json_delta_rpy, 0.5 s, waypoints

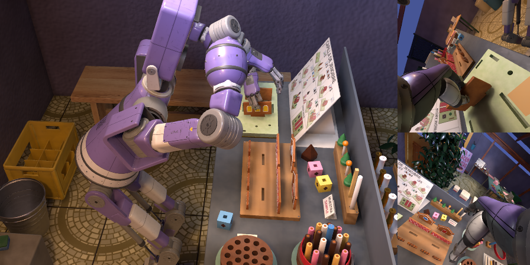R 417 -49 1284, 0 0 -100, 100 0 0, 96, tips 15 -12 123, 21 106 124, 4 106 125, -13 107 122. L 424 357 883, 40 -7 -91, 2 100 -6, 3, tips 15 -37 124, 24 -55 126, 7 -55 126, -11 -43 55. Base. Camera 385 -1267 2171, -10 74 -66, 99 10 -3

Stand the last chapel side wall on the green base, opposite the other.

{"right": {"position": {"x": 0.2, "y": 0.2, "z": 0.0}}, "left": {"position": {"x": 5.0, "y": -0.6, "z": -9.9}, "rotation": {"roll": -0.1, "pitch": 4.4, "yaw": 0.0}, "grip": 0.00, "thumb": {"thumb_x": 1.0, "thumb_y": -12.6, "thumb_z": -4.3}, "index": {"index_x": -1.7, "index_y": 5.8, "index_z": -2.2}, "middle": {"middle_x": -1.1, "middle_y": 6.2, "middle_z": -2.9}, "ring": {"ring_x": 0.5, "ring_y": 0.4, "ring_z": 0.2}}}
